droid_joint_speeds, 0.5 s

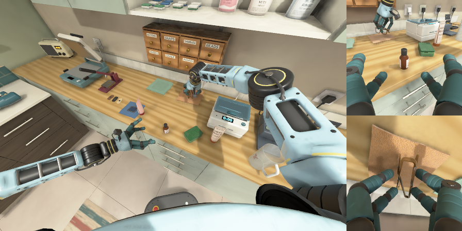R joints 93 21 -120 51 -88 51 134, 710 -232 69, 41 -7 -91, 16 99 0, 33, tips 19 -24 130, 19 25 131, -19 19 131, -19 -19 131. L joints 56 67 -98 116 -145 -20 -71, 431 65 93, 40 -90 -17, -91 -41 0, 112, tips 19 71 129, 19 -71 129, -19 -39 131, -19 39 131. Torso joints 698. Camera 140 -22 574, 61 -9 -79, -16 -99 -1

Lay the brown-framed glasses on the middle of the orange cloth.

[0.00, 0.00, 0.00, 0.00, -0.01, -0.01, 0.01, 0.84, 0.000, 0.000, 0.000, 0.000, 0.000, 0.000, 0.000, 0.000, 0.000, 0.000, 0.000, 0.000, 0.00, 0.00, 0.00, 0.00, 0.00, 0.00, 0.00, 0.00, 0.000, 0.000, 0.000, 0.000, 0.000, 0.000, 0.000, 0.000, 0.000, 0.000, 0.000, 0.000, 0.000]
